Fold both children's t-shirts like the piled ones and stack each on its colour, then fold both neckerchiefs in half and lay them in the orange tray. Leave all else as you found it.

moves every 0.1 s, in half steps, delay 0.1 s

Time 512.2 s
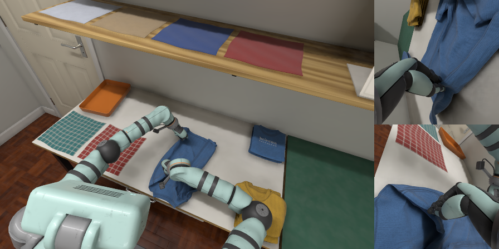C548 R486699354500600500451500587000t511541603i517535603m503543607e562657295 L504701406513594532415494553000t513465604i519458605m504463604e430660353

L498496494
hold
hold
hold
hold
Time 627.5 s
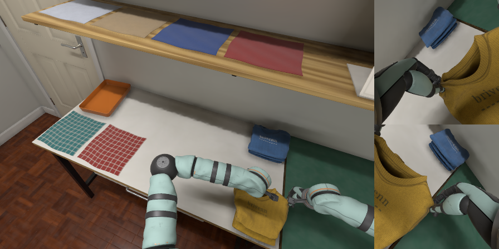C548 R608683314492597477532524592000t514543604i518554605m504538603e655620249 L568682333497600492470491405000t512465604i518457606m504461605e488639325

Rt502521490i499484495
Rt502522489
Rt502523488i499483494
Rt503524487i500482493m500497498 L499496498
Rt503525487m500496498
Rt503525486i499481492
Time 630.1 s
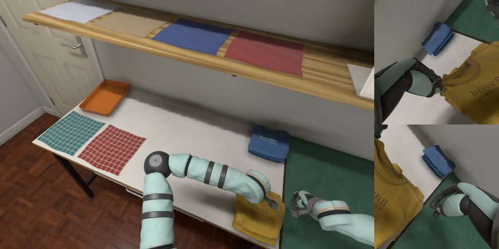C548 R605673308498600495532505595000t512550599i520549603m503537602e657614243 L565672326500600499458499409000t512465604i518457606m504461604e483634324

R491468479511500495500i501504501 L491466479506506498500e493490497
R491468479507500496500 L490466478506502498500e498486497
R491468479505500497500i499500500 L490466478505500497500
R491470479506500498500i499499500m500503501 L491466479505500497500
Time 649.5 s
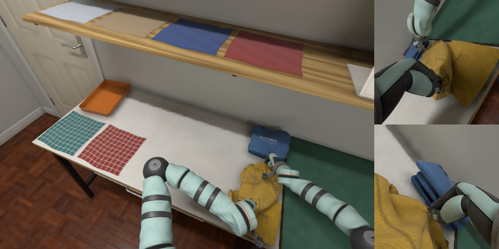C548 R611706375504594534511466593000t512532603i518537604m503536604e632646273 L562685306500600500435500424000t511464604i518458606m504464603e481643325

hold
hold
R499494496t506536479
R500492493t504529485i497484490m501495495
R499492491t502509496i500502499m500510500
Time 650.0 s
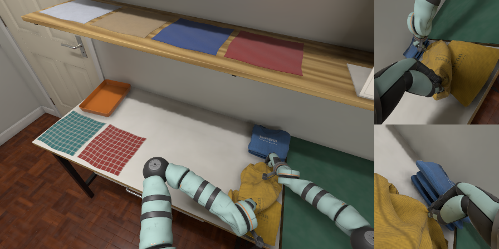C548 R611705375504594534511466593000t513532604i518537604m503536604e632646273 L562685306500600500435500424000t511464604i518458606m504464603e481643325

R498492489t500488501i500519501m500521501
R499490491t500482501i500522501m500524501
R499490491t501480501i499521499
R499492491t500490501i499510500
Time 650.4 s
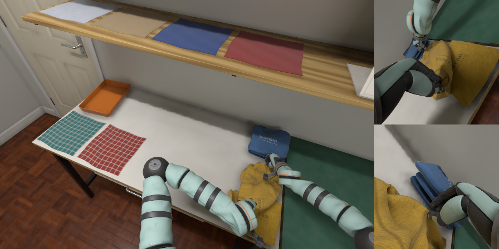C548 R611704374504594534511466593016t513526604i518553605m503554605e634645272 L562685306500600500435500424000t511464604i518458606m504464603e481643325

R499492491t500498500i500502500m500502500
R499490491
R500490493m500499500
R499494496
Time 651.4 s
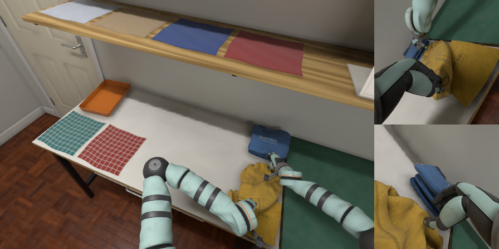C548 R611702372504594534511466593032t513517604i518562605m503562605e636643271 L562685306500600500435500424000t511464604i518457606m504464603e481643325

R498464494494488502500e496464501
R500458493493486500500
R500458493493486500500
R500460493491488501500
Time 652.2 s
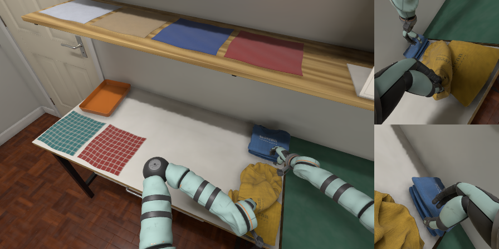C548 R611688369499597523489477597032t513517604i518562605m503561605e637630269 L562685306500600500435500424000t511464604i518457606m504464603e481643325

R508468468488468496500
R508468468485468495500
R505468468485468495500
R505468471487468494500 L499498498
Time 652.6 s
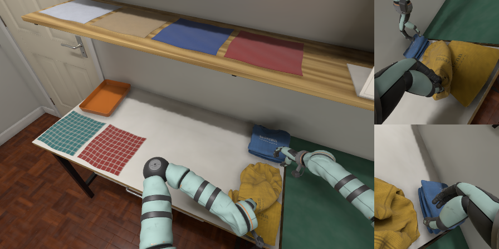C548 R613681362497599512465488593032t513517604i518562605m503561605e642632266 L562685306500600500435500424000t511464604i518457606m504464603e481643325

R505470471488468496500
R506470470488468496500
R506470472488472496500
R502480482492484498500
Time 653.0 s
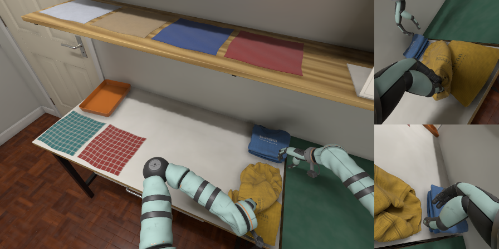C548 R615675356499600503443497582032t513517604i518562605m503561605e644633265 L562685306500600500435500424000t511464604i518457606m504464603e481644325

R499492491497494499500
hold
hold
hold
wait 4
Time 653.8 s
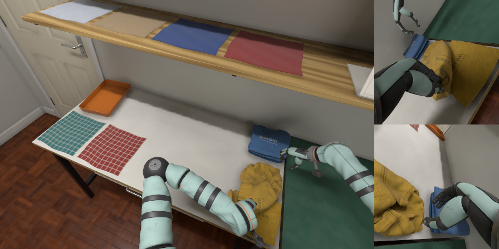C548 R615674355499600500439500580032t513517604i518562605m503561605e643633265 L562685306500600500435500424000t511464604i518457606m504464603e481644325

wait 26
R474500479500496500500e503490498
R450504463500490500500e511488488
R443504456500488500500
R443504456500488500500
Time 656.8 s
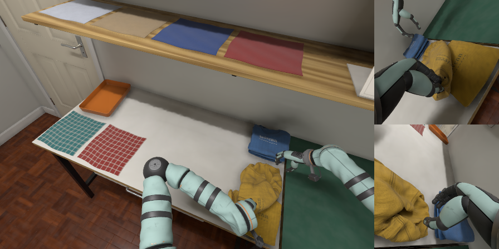C548 R606675349500600500435500576032t513517604i518562605m503561605e646630263 L562685306500600500435500424000t511464604i518457606m504464603e481644325

R444506458500488500500
R444506458500488500500
R444504458498490501500
R448504460498490501500
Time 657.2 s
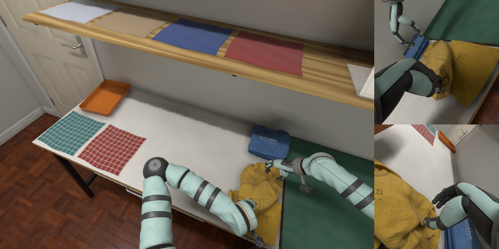C548 R595677341500600500429500570032t513517604i518562605m503561605e647629261 L562685306500600500435500424000t511464604i518457606m504464603e481644325

R466502474
hold
hold
hold
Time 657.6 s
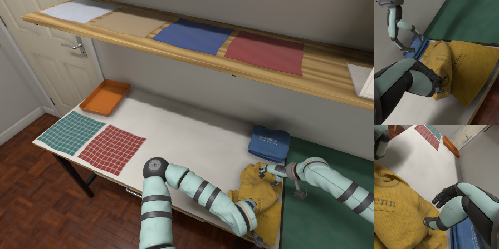C548 R590677337500600500427500568032t513517604i518562605m503561605e647628261 L562685306500600500435500424000t511464604i518457606m504464603e481644325

hold
hold
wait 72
R484502494496488498500t500498500i500502500m500502500
R467510490492476495500
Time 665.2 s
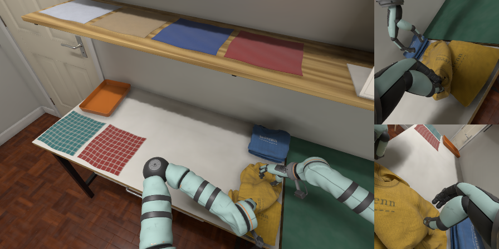C548 R589677337500600499426500567032t513517604i518562605m503562605e646629262 L562685306500600500435500424000t511464604i518457606m504464603e481644325

R461512492491472497500
R461510492491472497500
R462510489492472495500
R463510488492472495500e461512528
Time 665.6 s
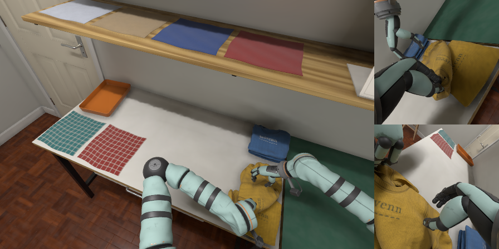C548 R582680335503600493415506552036t513515604i518563605m503563605e641632266 L562685306500600500435500424000t511464604i519457606m504464603e481644325

R465512490491474497500e456512528
R463512491491474497500
R462510489492472495500
R465510490492474495500
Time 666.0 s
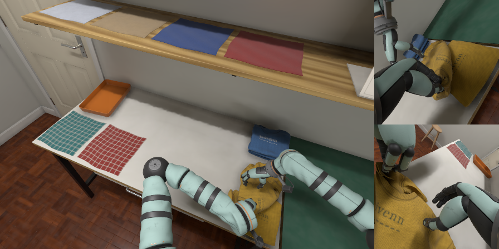C548 R573684333509599487405513529036t513515604i518563605m503563605e630635273 L562685306500600500435500424000t511464604i519457606m504464603e481644325

R480506494496486498500
hold
R502496496500500500500
R502496496
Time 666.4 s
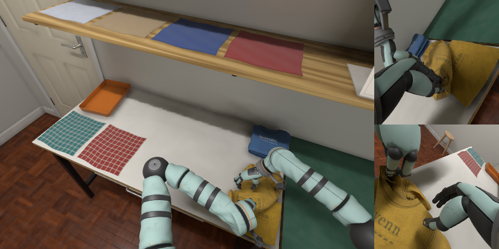C548 R569685332512598485403515520036t513515604i518563605m503563605e626636275 L562685306500600500435500424000t511464604i519457606m504464603e481644325

hold
hold
hold
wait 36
R495506496499500498500
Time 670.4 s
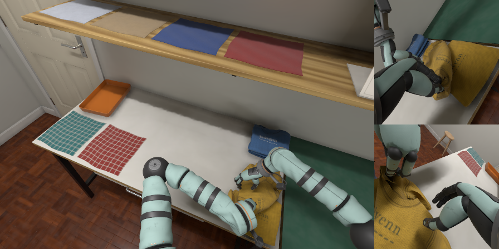C548 R569685332512598485403515520036t513515604i518563605m503563605e626636275 L562685306500600500435500424000t511464604i518457606m504464603e481644325

R490516495499500496500
R490520495500498493500
R490520495498498494500
R490518495498500494500
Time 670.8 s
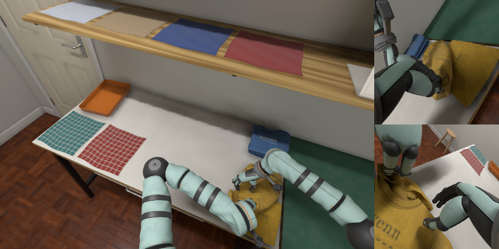C548 R568689332515598485404518519036t513515604i518563605m503563605e624637276 L562685306500600500435500424000t511464604i518457606m504464603e481644325

R490516495499500496500
R493514497501500497500
R498512497
R501510497
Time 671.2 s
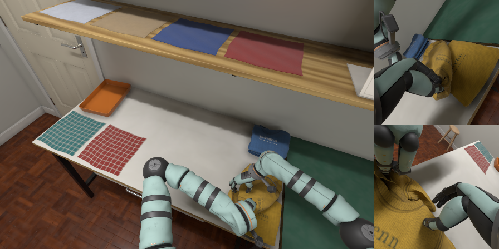C548 R566693332519597484404522519036t513515604i518563605m503563605e622639277 L562685306500600500435500424000t511464604i518457606m504464603e481644325

R502508496
R501508497
R501508497
R501510497
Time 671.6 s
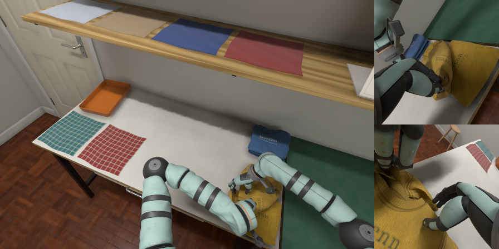C548 R566696332519597484404522519036t513515604i518563605m503563605e622640277 L562685306500600500435500424000t511464604i518457606m504464603e481644325

R501508497
R501504497
hold
hold
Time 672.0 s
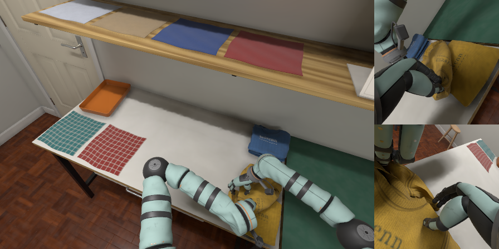C548 R566698332519597484404522519036t513515604i518563605m503563605e622642277 L562685306500600500435500424000t511464604i519457606m504464603e481644325

hold
R502496496t500505500i500496500m500495500
R504496495
R505498497i500496500m500495500
R505498497t500504500i500496500m500495500
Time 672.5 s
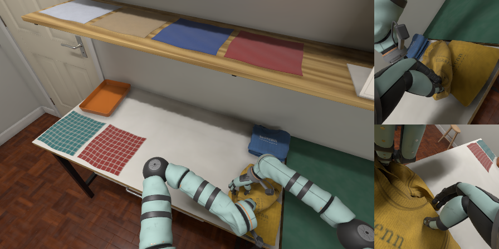C548 R566698331519597484404522519030t513518604i518561605m503560605e622642277 L562685306500600500435500424000t511464604i519457606m504464603e481644325

R505496497i500496500m500495500
R504496495t500503500i500496500m500495500
R504496495t500503500i500496500m500495500
R505496497t500504500i500496500m500495500
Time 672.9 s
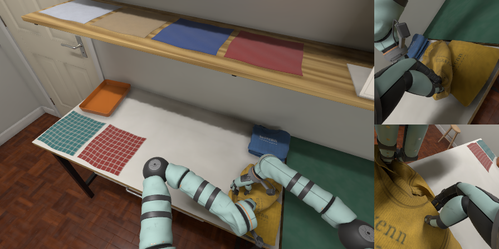C548 R567698331519597484404522519020t513522604i518555605m503553605e623642277 L562685306500600500435500424000t511464604i519457606m504464603e481644325

R505496497t500504500i500496500m500495500
R505494497t500504500i500496500m500495500
R505494497t500504500i500496500m500495500
R504494495t500504500i500496500m500494500
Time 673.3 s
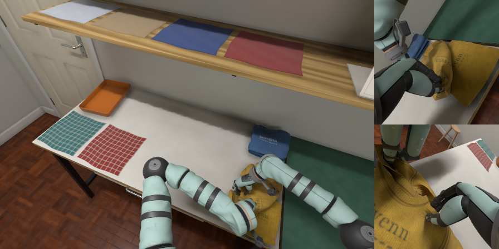C548 R568698331519597484404522519012t513525604i518551605m503548605e624642277 L562685306500600500435500424000t511464604i519457606m504464603e481644325

Rt500504500i500496500m500494500
R501494497t500505500i500495500m500494499
Rt500505500i500495500m500495499
Rt500506500i500494500
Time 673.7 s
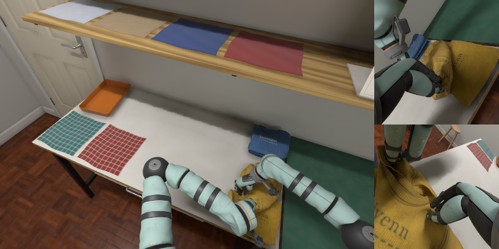C548 R568697331519597484404522519002t513529605i518546606m503541606e624641276 L562685306500600500435500424000t511464604i519457606m504464603e481644325

R501498497t500507500i500494499
Rt500503499i499493498
Rt501513496i499492497m501494498
Rt503529487i497483492m502489494
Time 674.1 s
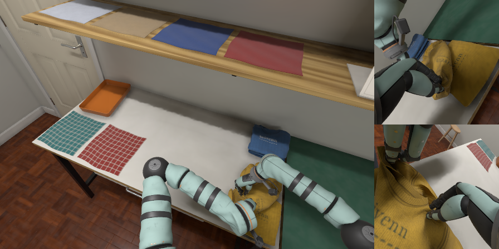C548 R568697331519597484404522519000t513529606i518543606m503540606e624641276 L562685306500600500435500424000t511464604i519457606m504464603e481644325

Rt505541477i497475486m502485491
Rt506543473i496474484m502485490
hold
hold
R502488496
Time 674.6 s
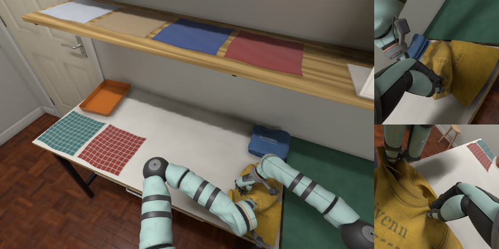C548 R568697331519597484404522519000t513532605i518542605m504538605e624641276 L562685306500600500435500424000t511464604i519457606m504464603e481644325

R503480493
R503476493 L501496497
R503476493
R505478492504506502500
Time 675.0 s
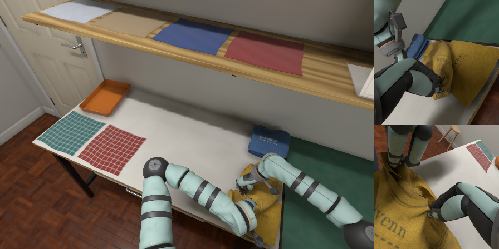C548 R569694331519597484404522519000t513532605i518542605m504538605e625639276 L562685306500600500435500424000t511464604i519457606m504464603e481644325

R509480492508512505500
R512480492509514506500
R512480492512514507500
R511480491512514507500
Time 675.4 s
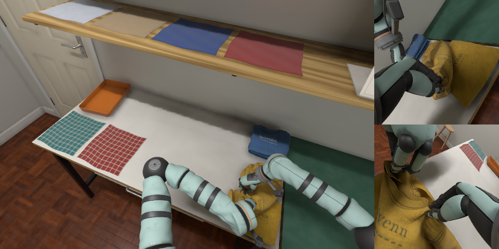C548 R571690329514598488406517528000t513532605i518542605m504538605e633636272 L562685306500600500435500424000t511464604i519457606m504464603e481644325

R511480491509514506500
R511480491509514506500
R509482492509512506500
R506488494
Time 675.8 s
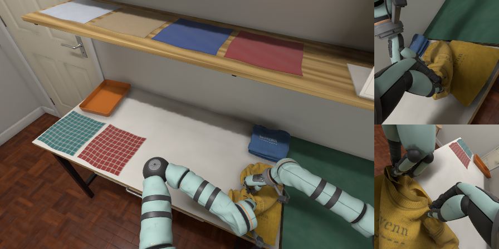C548 R573686328509599494408511538000t513532605i518542605m504538605e638634269 L562685306500600500435500424000t511464604i519457606m504464603e481644325

R502494496501502502500
hold
hold
hold
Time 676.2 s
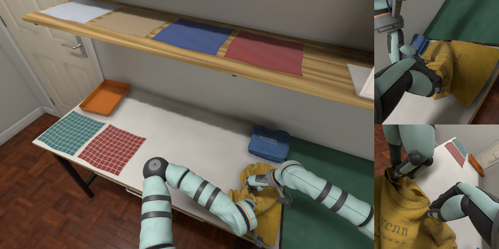C548 R573685328507600496409508541000t513532605i518542605m504538605e640633267 L562685306500600500435500424000t511464604i519457606m504464603e481644325

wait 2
R503494498502502499500 L499496498
R516484495503514501500 L499484503502500499500
R528474491502524503500 L500474507503500498500
R534468490503528505500 L501470509503498498500
R534468490503530505500 L501468509
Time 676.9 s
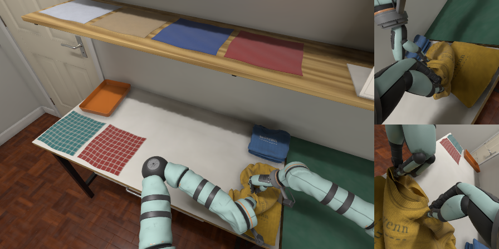C548 R578682327505600497415506552000t513532605i518542605m504538605e645629263 L562682308501600501435502424000t511464604i519457606m504464603e480641325

R534470490503528505500e525472469 L501468509503498498500
R535470491503528505500e522470469 L500470512503496498500
R534468490502530503500 L500470512503496498500
R533468488504530502500 L499468510503498498500
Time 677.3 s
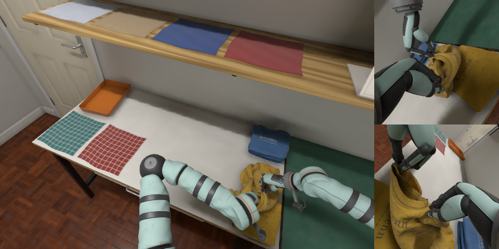C548 R585675326501600499429502570000t513533605i518542605m504538605e651622255 L562675311503600503437504422000t511464604i519457606m504464603e479637324

R526468485506530501500 L502468511504498499500
R520468482507530500500 L503468512506498498500
R516468480507530500500 L504468514508498497500
R514468481506530498500 L504468514506498498500
